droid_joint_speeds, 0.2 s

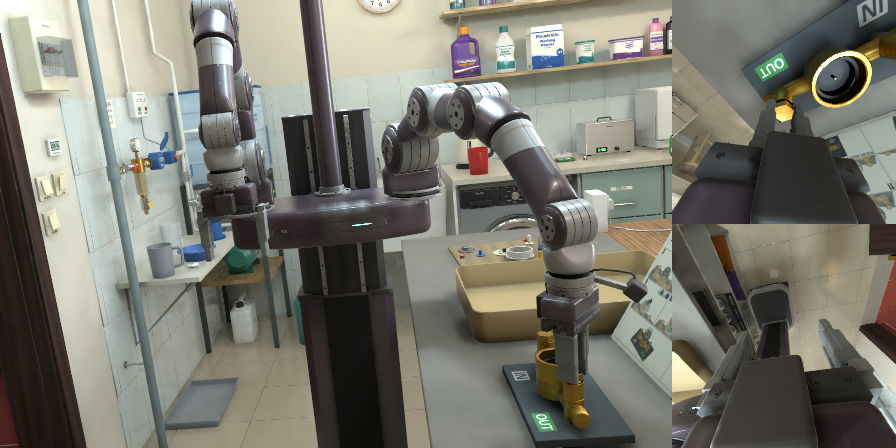R joints -7 0 19 131 0 31 7, 311 -160 1133, 0 0 -100, 0 -100 0, 94. L joints 21 61 19 54 0 47 -151, 548 377 959, 0 0 -100, -77 64 0, 25. Torso joints 849. Base. Camera 1439 121 1394, -98 -8 -20, -6 99 -11

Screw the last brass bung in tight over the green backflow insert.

[0.00, 0.00, 0.00, 0.00, 0.00, 0.00, 0.00, 0.00, 0.00, 0.00, 0.00, 0.00, 0.00, 0.00, 0.00, 0.58, 0.000, 0.000, 0.000, 0.00]
